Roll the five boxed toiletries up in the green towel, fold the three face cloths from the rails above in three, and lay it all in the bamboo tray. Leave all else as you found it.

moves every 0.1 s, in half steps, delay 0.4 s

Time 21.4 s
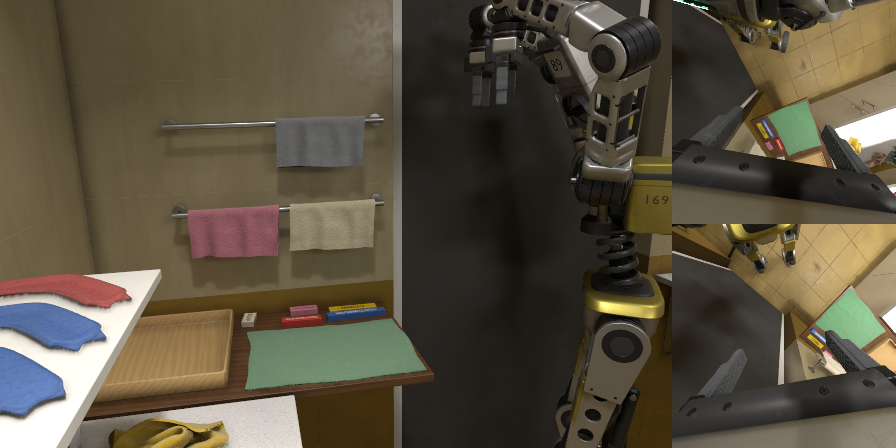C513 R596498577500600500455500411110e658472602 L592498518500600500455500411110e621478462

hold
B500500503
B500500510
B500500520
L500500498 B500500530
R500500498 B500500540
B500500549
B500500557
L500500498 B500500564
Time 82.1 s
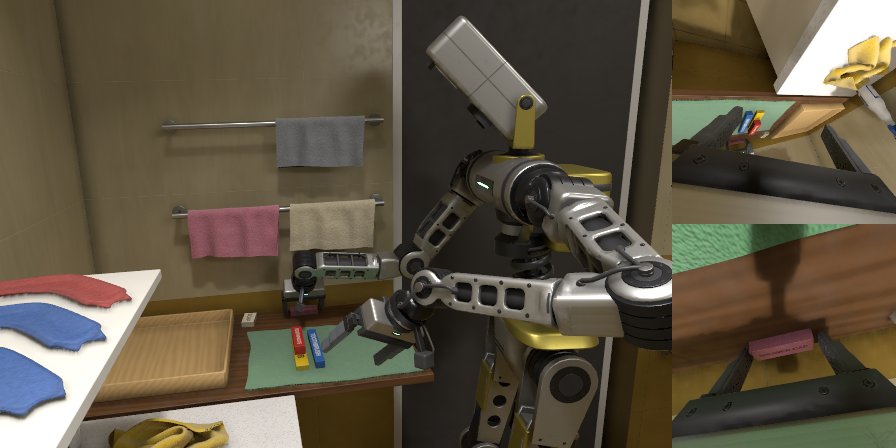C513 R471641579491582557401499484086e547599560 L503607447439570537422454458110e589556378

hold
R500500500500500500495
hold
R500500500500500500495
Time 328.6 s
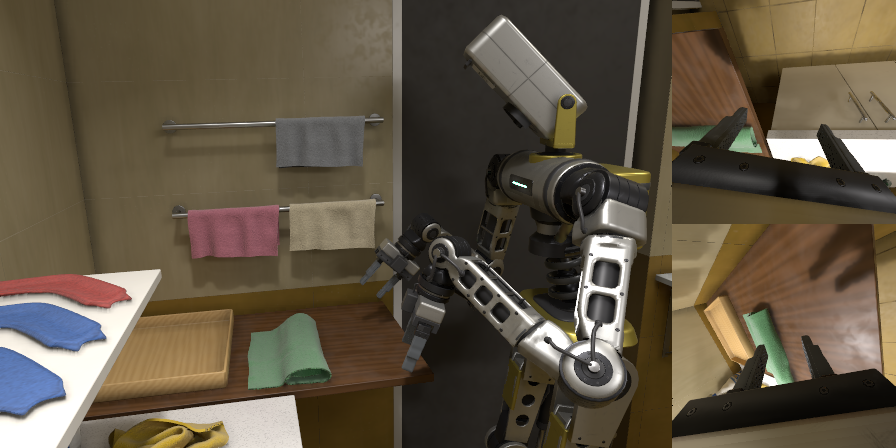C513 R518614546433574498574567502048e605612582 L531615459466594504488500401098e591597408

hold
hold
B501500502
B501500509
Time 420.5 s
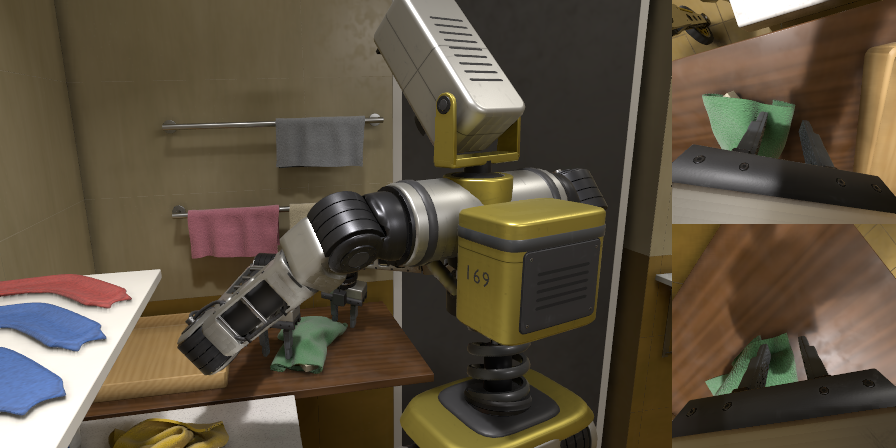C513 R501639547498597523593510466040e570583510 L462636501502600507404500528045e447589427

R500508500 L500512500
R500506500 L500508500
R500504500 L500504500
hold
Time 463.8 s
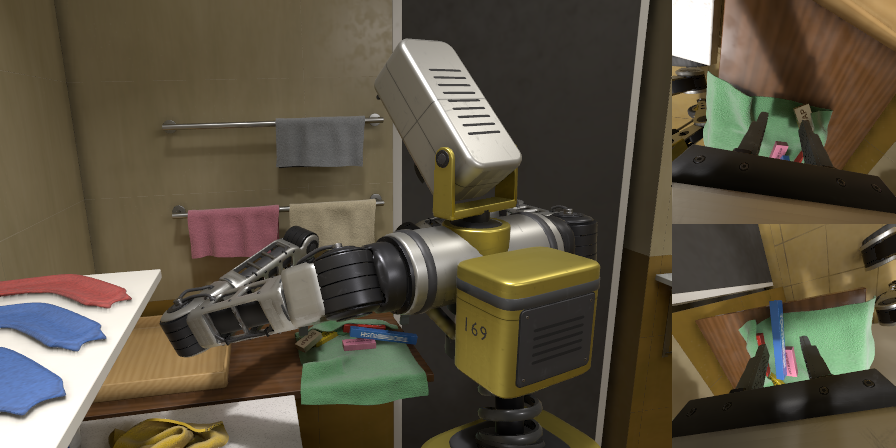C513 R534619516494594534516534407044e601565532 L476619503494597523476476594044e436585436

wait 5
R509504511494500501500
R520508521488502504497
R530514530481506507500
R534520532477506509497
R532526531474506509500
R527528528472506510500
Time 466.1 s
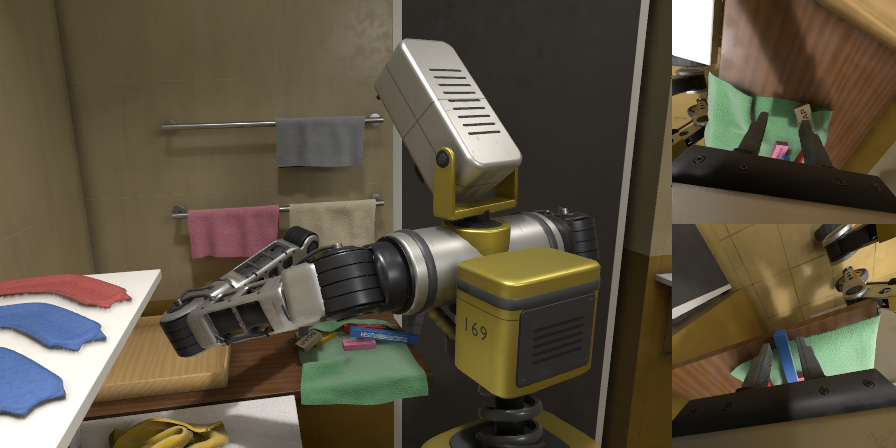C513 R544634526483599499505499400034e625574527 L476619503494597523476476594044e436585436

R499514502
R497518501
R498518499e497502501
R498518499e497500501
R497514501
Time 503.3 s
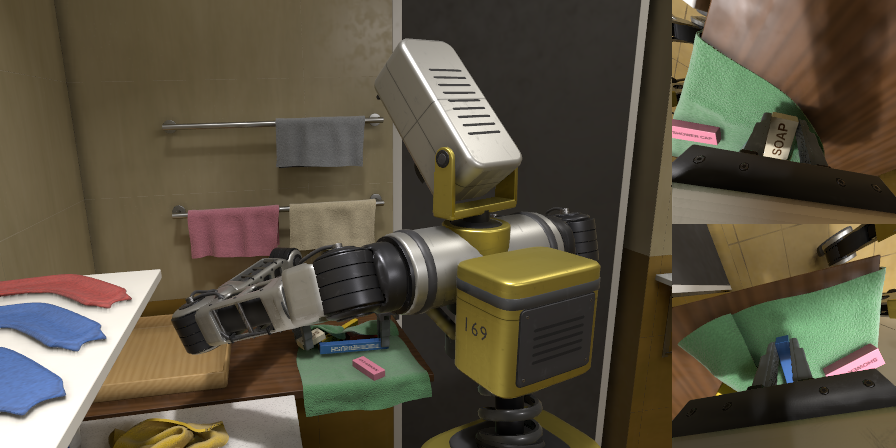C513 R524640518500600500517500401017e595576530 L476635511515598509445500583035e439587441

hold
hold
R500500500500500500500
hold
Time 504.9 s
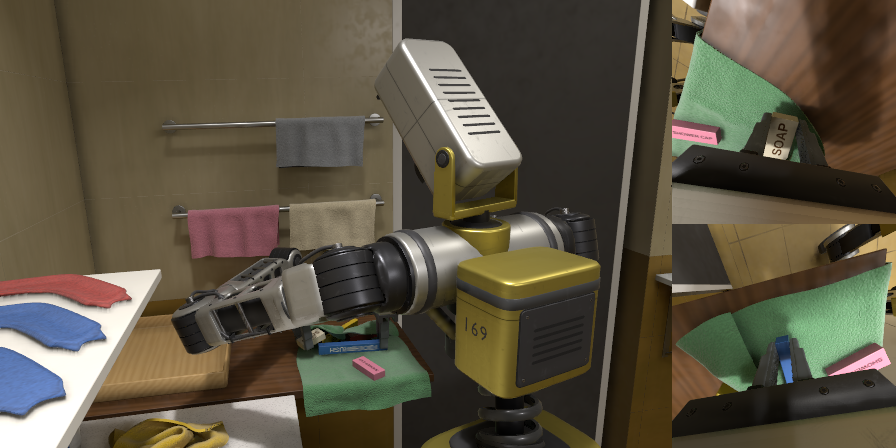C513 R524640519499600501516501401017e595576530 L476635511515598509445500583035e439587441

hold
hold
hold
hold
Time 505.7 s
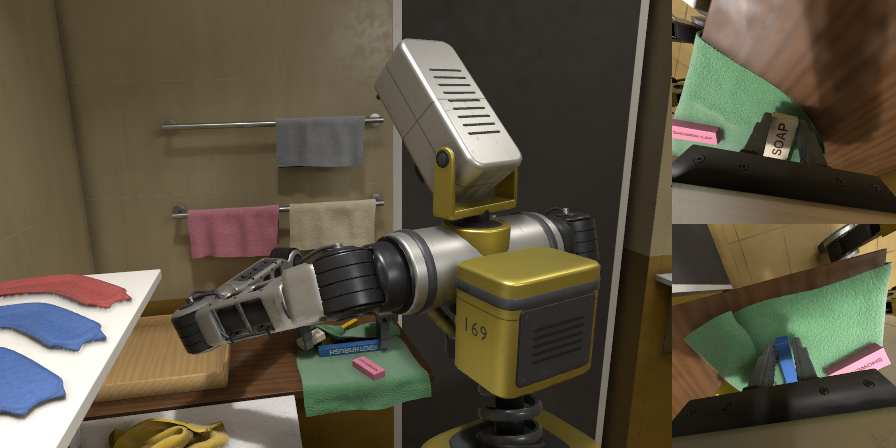C513 R524640519499600501516501401024e595576530 L476635511515598509445500583035e439587441

hold
hold
hold
hold
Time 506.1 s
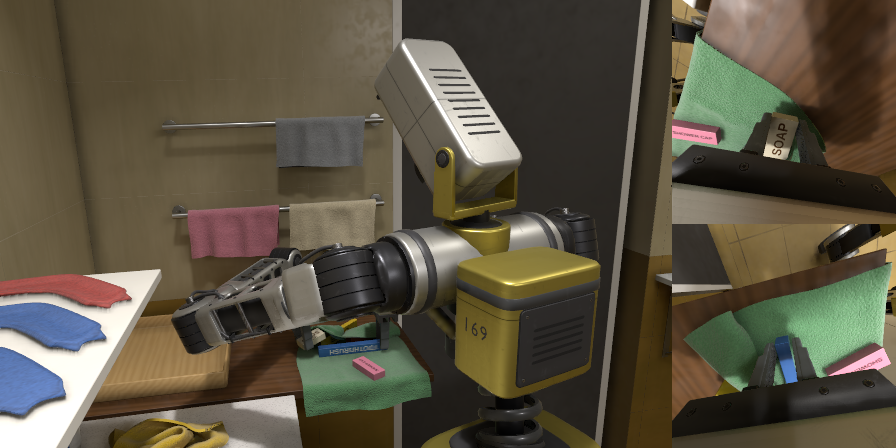C513 R524640519499600501516501401024e595576530 L476635511515598509445500583035e439587441

hold
hold
hold
hold
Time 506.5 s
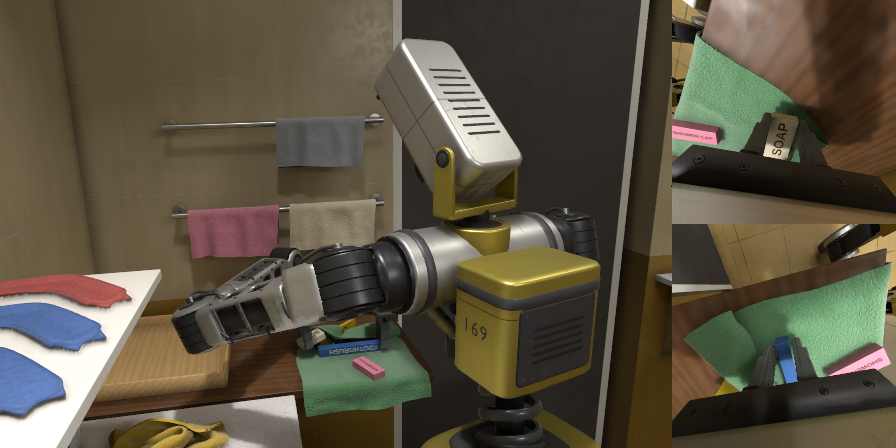C513 R524640519499600501516501401024e595576530 L476635511515598509445500583035e439587441

hold
hold
hold
hold
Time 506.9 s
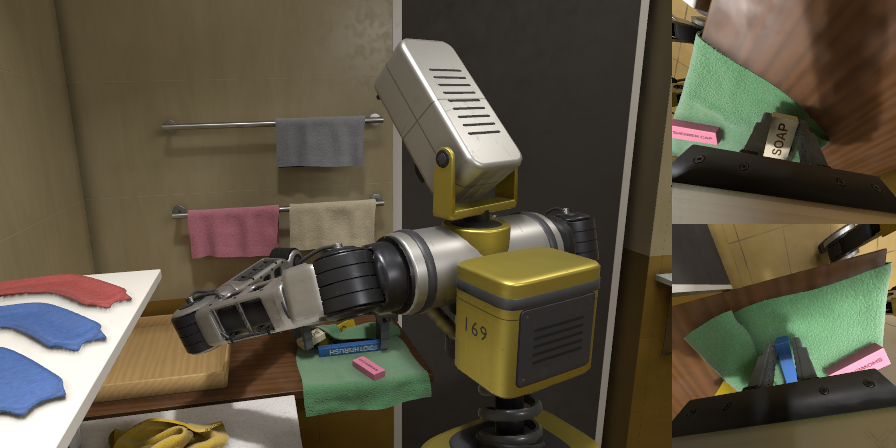C513 R524640519499600501516501401024e595576530 L476635511515598509445500583035e439587441

hold
hold
hold
hold
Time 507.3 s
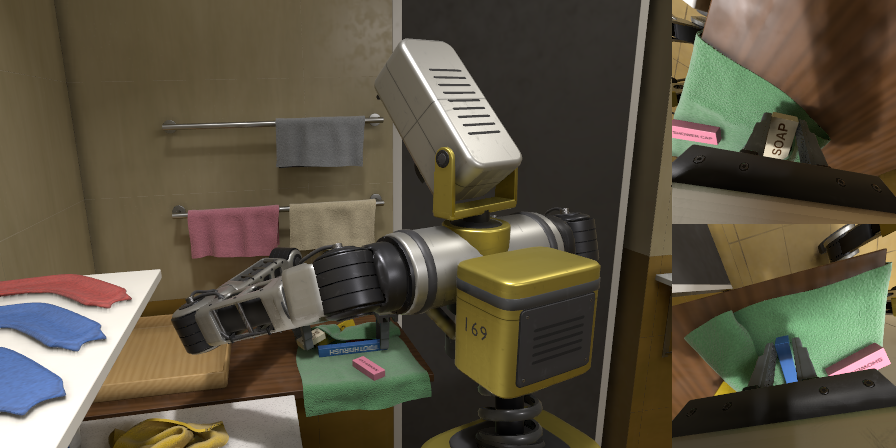C513 R524640519499600501516501401024e595576530 L476635511515598509445500583035e439587441

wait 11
R503496499498500499500
R504488498497500498503
R504476498497498498500
R502466501499496497503
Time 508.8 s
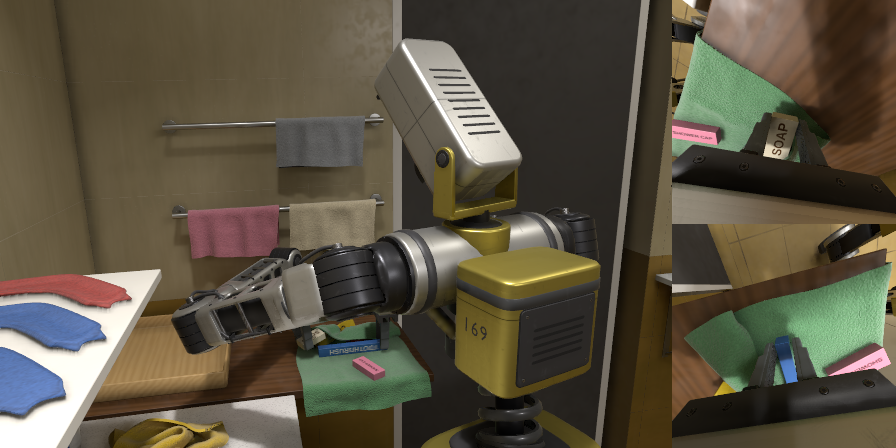C513 R524640519499600501516501401024e595576530 L476635511515598509445500583035e439587441

R497466508499486497500
R494470515500476500503
R488474528499470502500
R485478540500466500504
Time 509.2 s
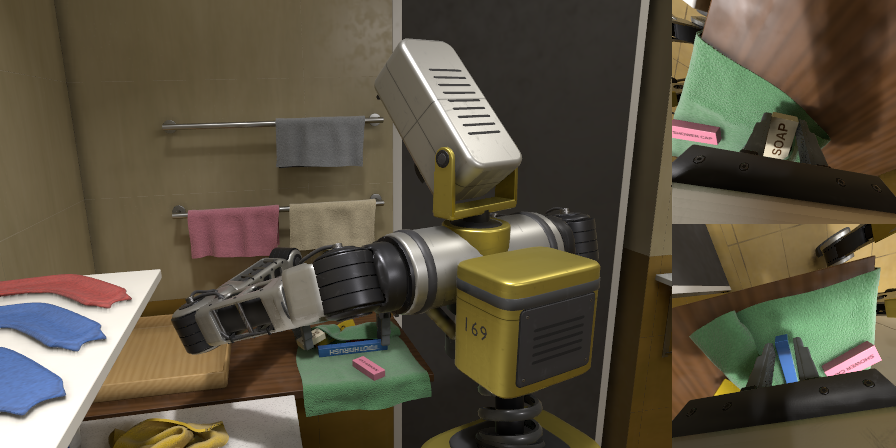C513 R524636518500600499517499402030e595575530 L476635511515598509445500583035e439587441

R482482548500466500500
R480486551500468500500
R478492550500466500500
R477496548500466500505
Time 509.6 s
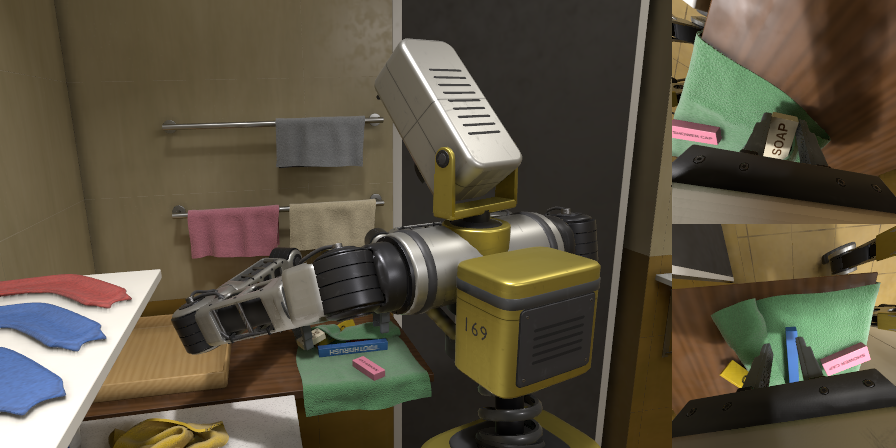C513 R522629524501600499538499408037e593570530 L476635511515598509445500583035e439587441

R477500548500466500500
R476500546502468501500
R476500542501470503500
R478500536499474502500
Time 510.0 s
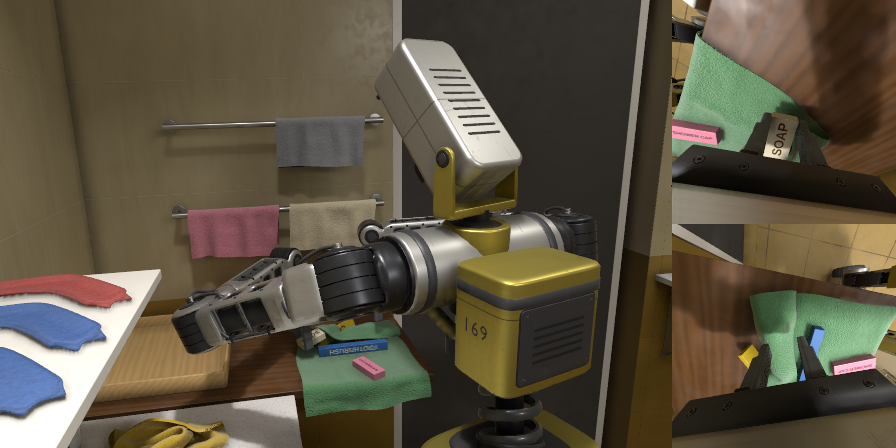C513 R518627535501600499560498420042e589569530 L476635511515598509445500583035e439587441

R484502528500480500500
R488500518502486501503
R493500510
hold
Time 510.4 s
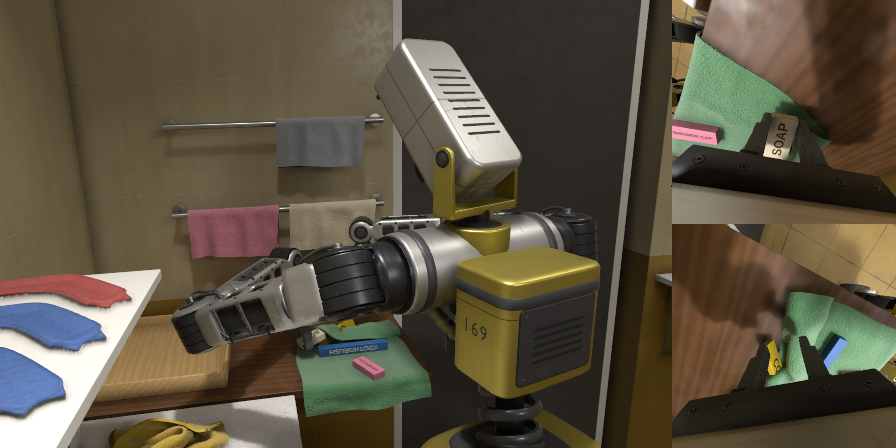C513 R513627544501600498576498435042e583569529 L476635511515598509445500583035e439587441

hold
hold
hold
hold
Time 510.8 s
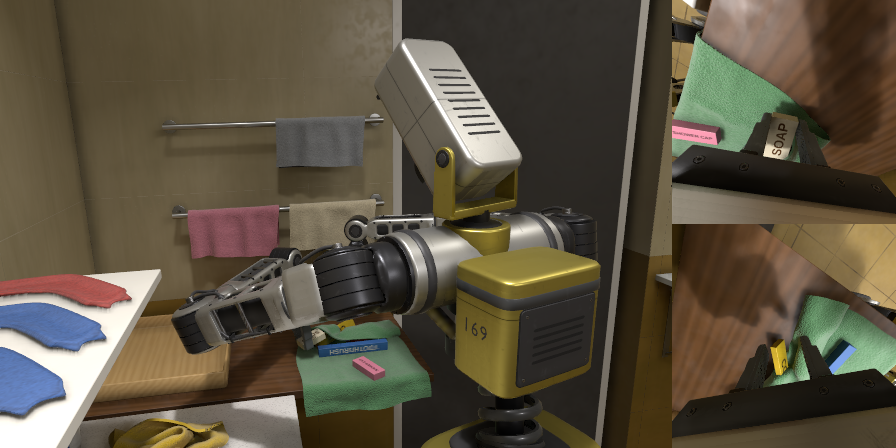C513 R511627546500600499580499440045e580568528 L476635511515598509445500583035e439587441

hold
hold
hold
hold
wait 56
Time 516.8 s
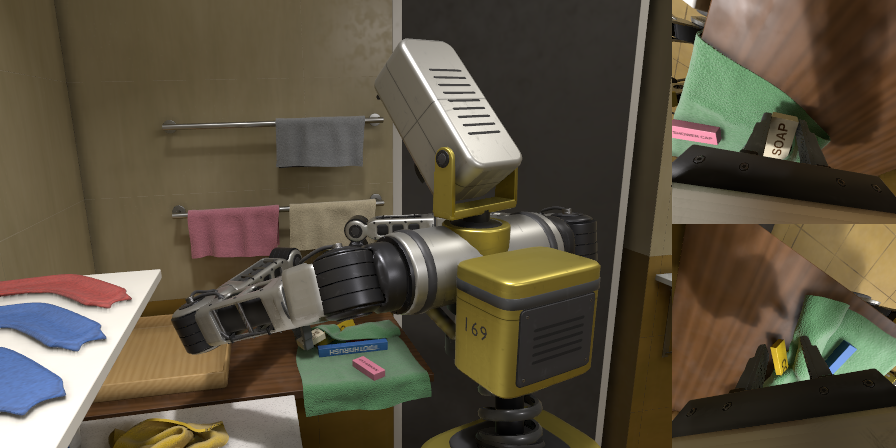C513 R511627546500600499580499440045e581568528 L476635511515598509445500583035e439587441

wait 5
R493502500499500497497
R485504497498502496500
R477508494496506495497
R476512493494506494493
R476514493494506491500
R477516494494508491500
R486518495497508493500
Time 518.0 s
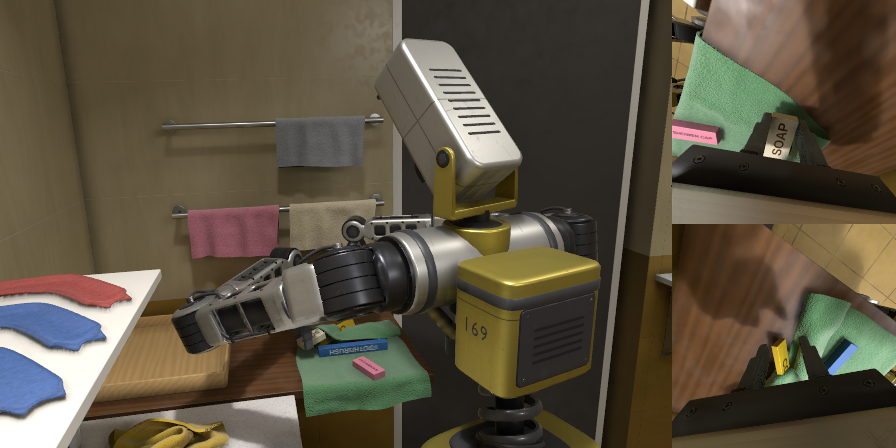C513 R510628546502600498579497439042e578569527 L476635511515598509445500583035e439587441

R495518497498506496497
R498520499
R500522500498500499500
R501522498
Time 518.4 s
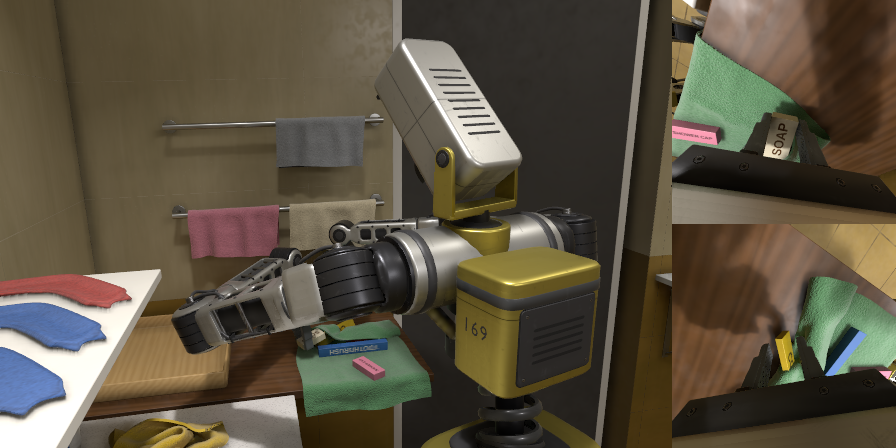C513 R504631545508599493575489435035e566570522 L476635511515598509445500583035e439587441

R502518497
R501516498
R503512499
hold
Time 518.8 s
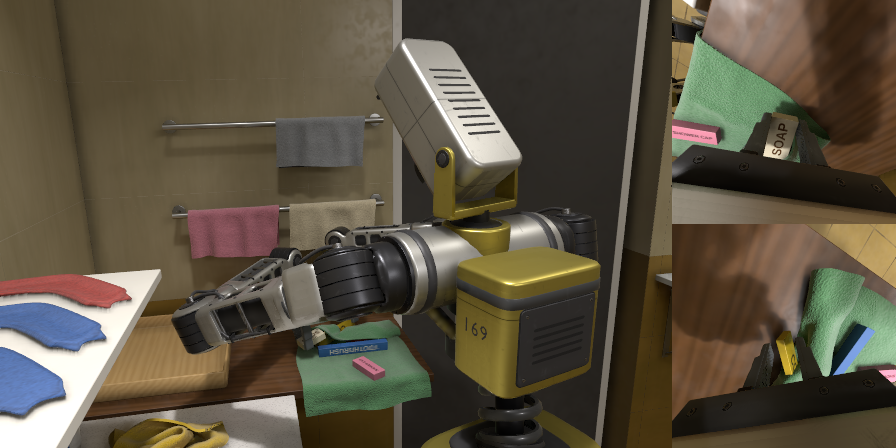C513 R504635544510599492574487433032e565572520 L476635511515598509445500583035e439587441

hold
hold
hold
hold
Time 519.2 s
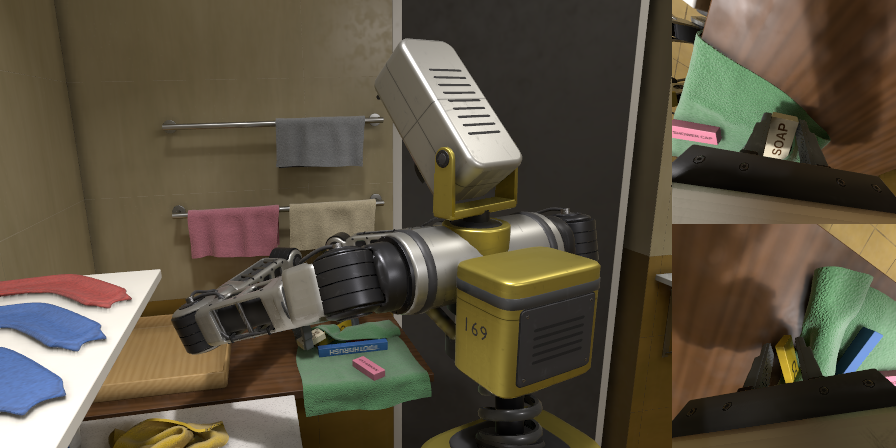C513 R504639544510599492574487434032e565574520 L476635511515598509445500583035e439587441

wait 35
R500500500500500500492
hold
R500500500500500500492
R500500500500500500492
R500500500500500500492
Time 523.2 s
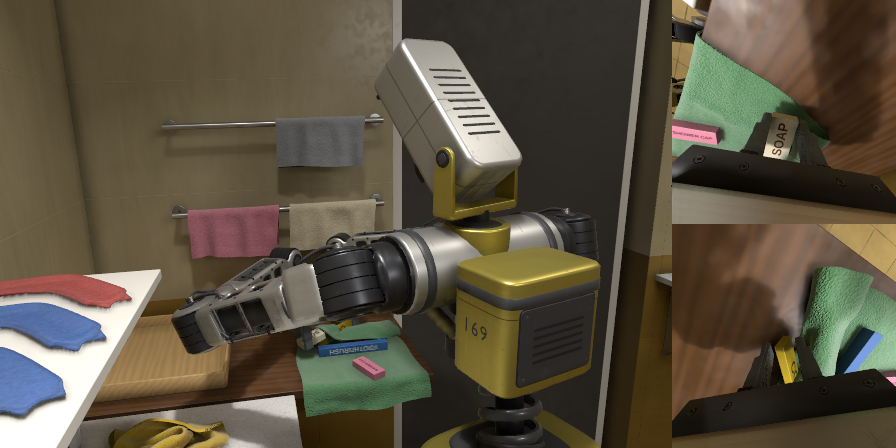C513 R505639544510599492574487434032e565574520 L476635511515598509445500583035e439587441

R500500500500500500493
R500500500500500500495
hold
hold
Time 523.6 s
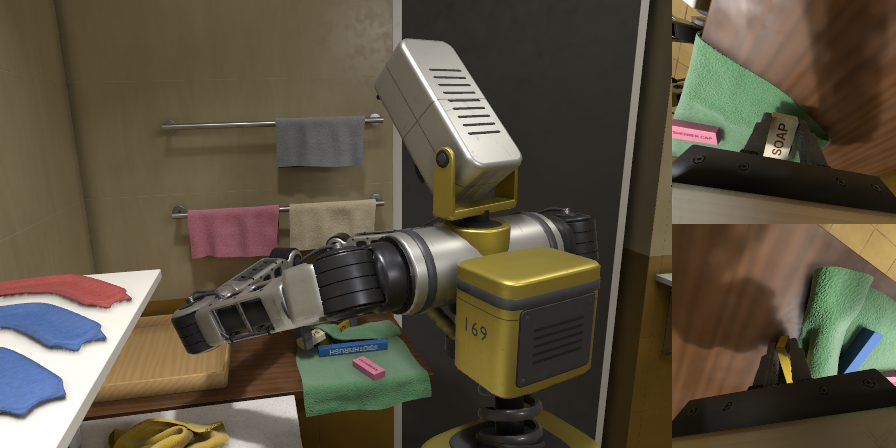C513 R505639544510599492574487434016e565574520 L476635511515598509445500583035e439587441

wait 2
R501500503
R502500504502500501500
R506500506e513490506
R507500507503500502500e515490510
R508498510e514496507
R509500508501500503500
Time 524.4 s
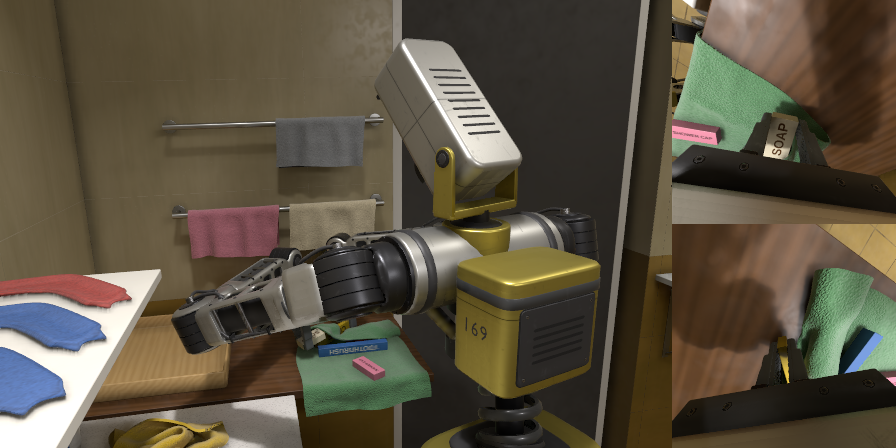C513 R505639544510599492574487434011e565574520 L476635511515598509445500583035e439587441

R509500511501502503500
R508500510502502504500
R508500510503500502500
R509500508503500502500
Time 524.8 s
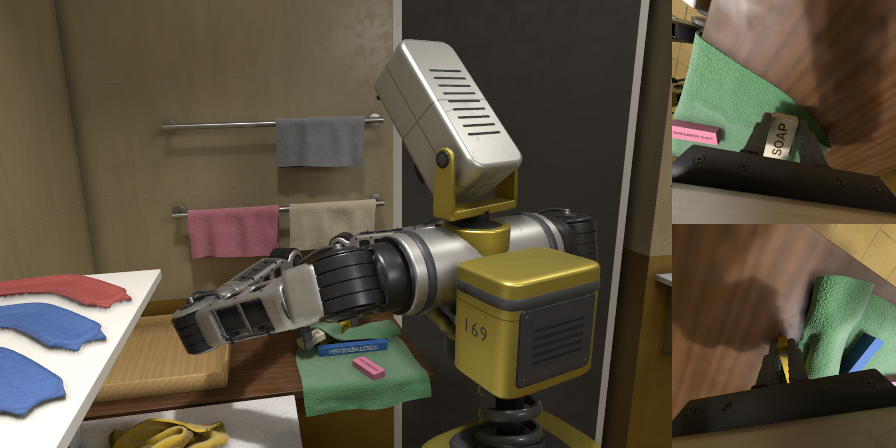C513 R506638546508599494574490433011e568573522 L476635511515598509445500583035e439587441

R509498508
R508498510502500501500
R509500511503500502500
R508500510502500504500
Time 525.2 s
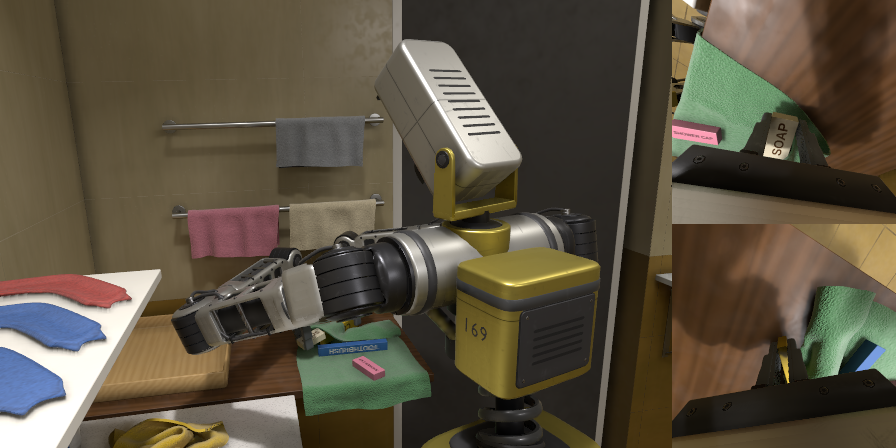C513 R508638548506600495574493433011e571573524 L476635511515598509445500583035e439587441

R509500508
R507500507502500501500
R506500506502500501500
R504500505502500501500
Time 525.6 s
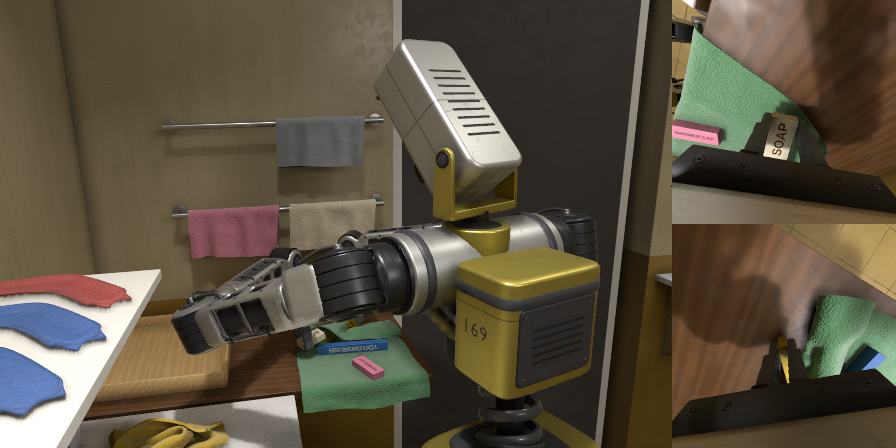C513 R510638550504600497574495433011e574573525 L476635511515598509445500583035e439587441

hold
hold
hold
hold
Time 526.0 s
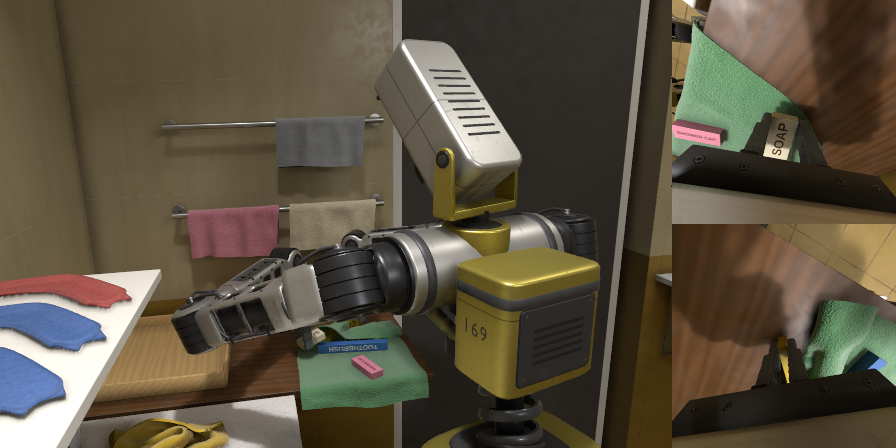C513 R511638551503600498574496433011e576573526 L476635511515598509445500583035e439587441

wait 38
R502500501 L498500499
R504500505502500501500 L497498498
R504500505502500504500 L496498495
R506500506 L496498495
R506500506502500501500 L496498495
R506500506502500501500 L494498494
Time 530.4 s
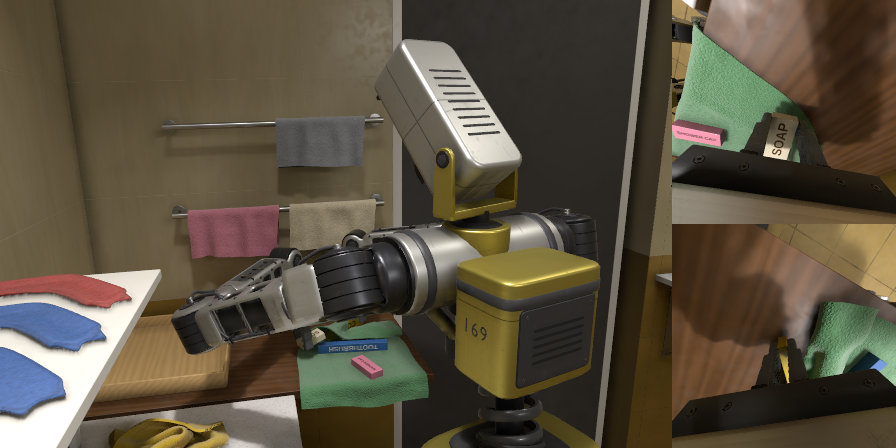C513 R511638552503600498574497433011e576573526 L476635511515598509445500583035e439587441

R506500506503500502500 L493500493
R507500507 L494500494
R507500507502500501500 L494498494
R507500507502500501500 L493498493
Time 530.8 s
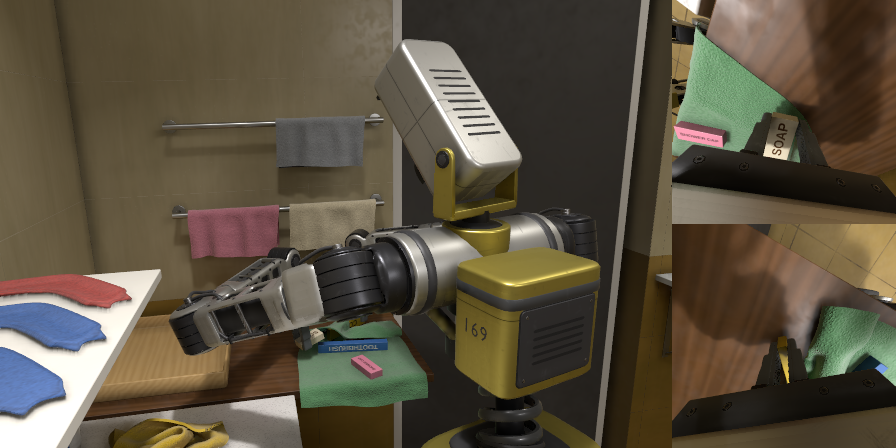C513 R512638553501600499574499433011e578573527 L475634510515598510445500583035e439587440

R507500507503500502500 L493498493
R507500507 L494498494
R507500507502500501500 L493498496
L493500496
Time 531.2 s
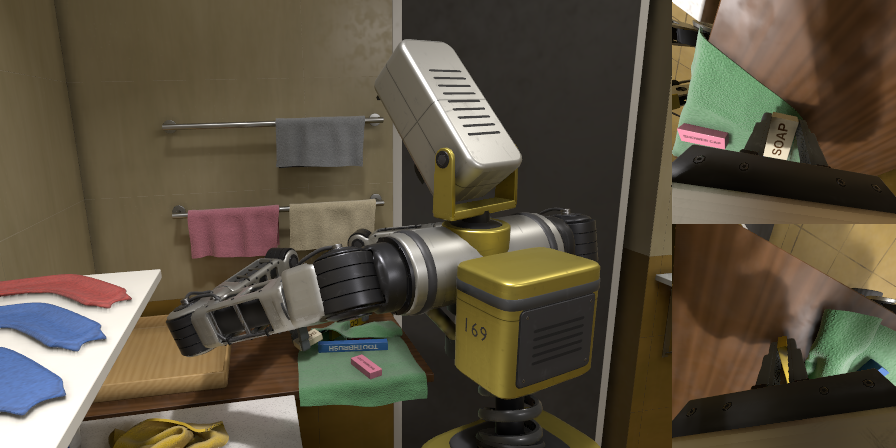C513 R513638554499600501574501433011e580573527 L475634509515598510445500583035e438587438

R504500505
hold
hold
hold
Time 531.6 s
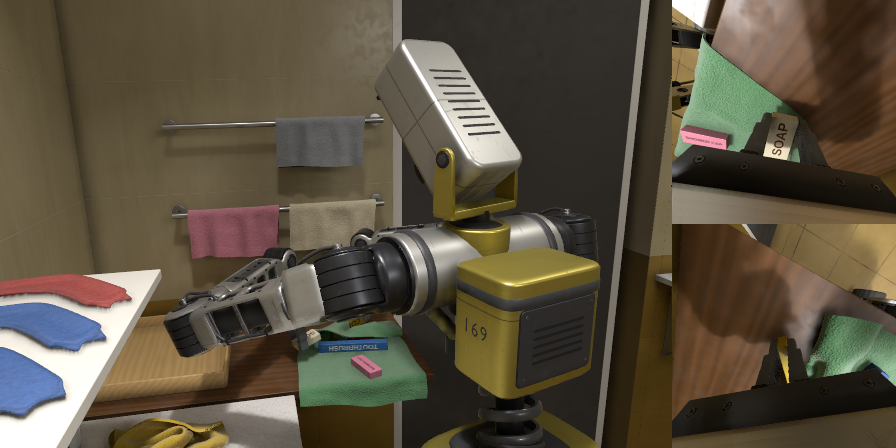C513 R514638555498600502574503433011e582573528 L474634508515598510445500583035e437586437

hold
L498500499
hold
hold
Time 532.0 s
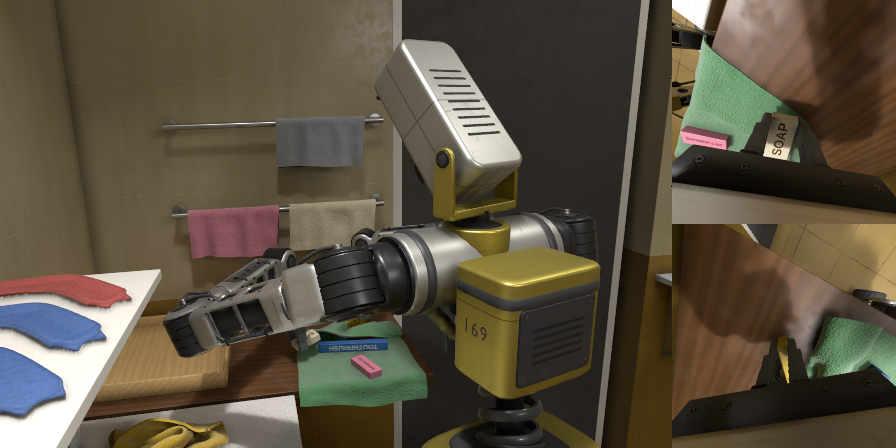C513 R515638555498600502574503433011e582573528 L473634508515598509445500583035e437586437

hold
hold
hold
R501500498
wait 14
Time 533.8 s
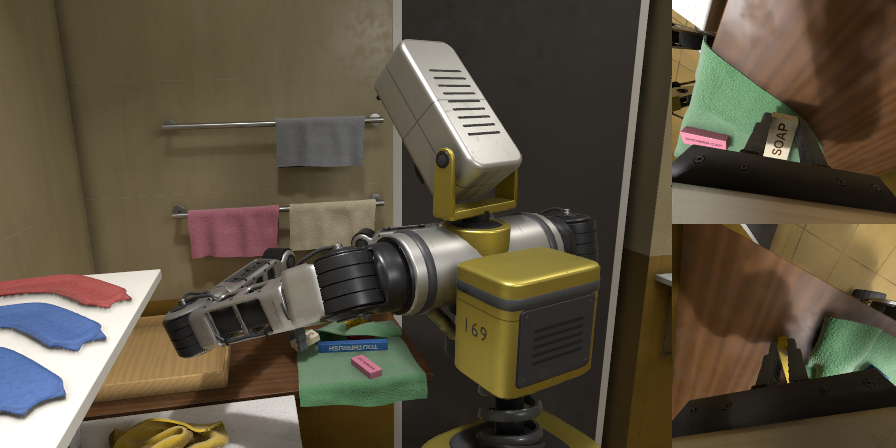C513 R515638555498600502574503433011e582573528 L473634508515598509445500583035e437586437

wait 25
R502500501501500503500
R504500505 L498498499
R507500507502500501500 L497498498
R509500508503500502500 L498498496
R509500511 L498500496
R511498512502500504500 L498500496
R511498512 L495498497
R513500513503500502500 L496498495
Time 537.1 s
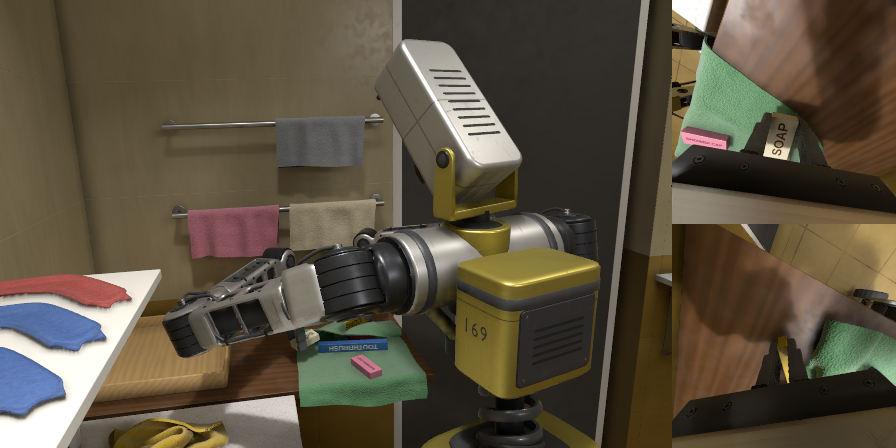C513 R516638556497600503574505433011e585573528 L473634508515598509445500583035e437586436

R513500513503502502500 L496498495
R513500513503502502500 L496500495
R513500513502500504500 L495500497
R513500513502500504500 L495500497
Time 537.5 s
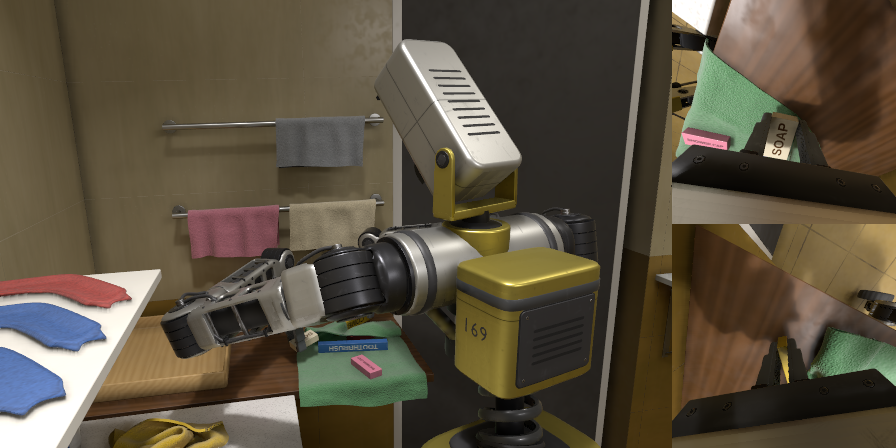C513 R517638558494600505574507433011e587573529 L472633507515598510445500583035e436586436

R513498513503500502500 L494498494
R513498513503500502500 L494498494
R513498513503500502500 L494500494
R511500512 L496500495
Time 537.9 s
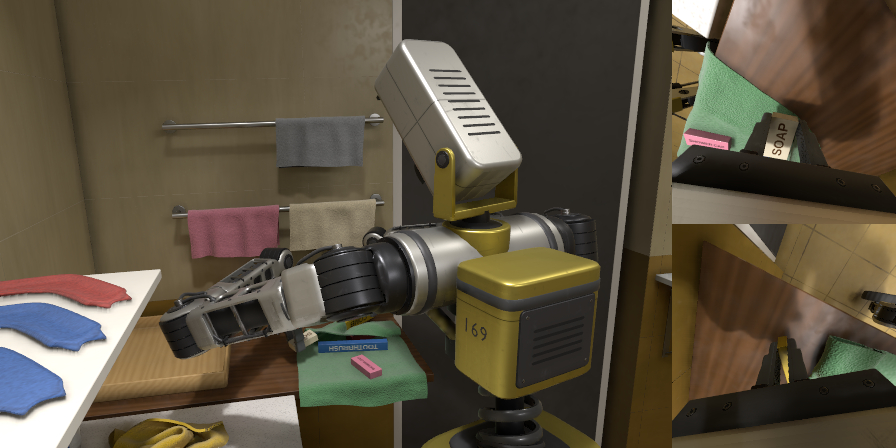C513 R520638561492599507573510433011e590573530 L472633506515598510445500583035e436586435

R504500508502500501500
R502500504502500501500
L500500500
hold
